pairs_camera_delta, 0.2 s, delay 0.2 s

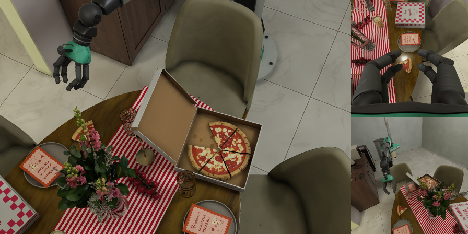R -364 -115 1363, -39 84 37, -80 -51 32, 34, tips 18 -25 147, 18 25 147, -18 25 147, -18 -25 147. Camera 1425, -5 -47 -88

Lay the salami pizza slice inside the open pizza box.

position x=-23 y=+21 z=-16 rotation rx=-3.4 ry=+3.2 rz=+2.3 thumb thumb_x=+0 thumb_y=+0 thumb_z=+0 index index_x=+0 index_y=+0 index_z=+1 middle middle_x=+0 middle_y=+0 middle_z=+1 ring ring_x=+0 ring_y=+0 ring_z=+1
